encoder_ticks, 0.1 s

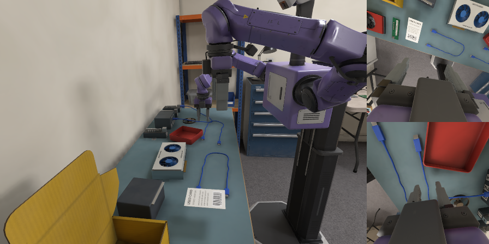R joints 117 39 58 110 -50 -84 7, 465 -143 82, 0 -1 -100, 98 -19 0, 40. L joints 163 59 38 92 -10 -133 70, 447 394 341, 0 0 -100, 0 -100 0, 94. Torso joints 732. Base. Camera 525 965 507, 5 -93 -37, -100 -3 -6
3381,2496,2711,3300,1477,1090,2132,40,3904,2718,2480,3095,1935,540,2842,94,732,0,0,2048

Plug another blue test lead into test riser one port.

3348,2477,2726,3304,1448,1110,2146,40,3904,2720,2480,3099,1933,542,2843,94,734,0,0,2048
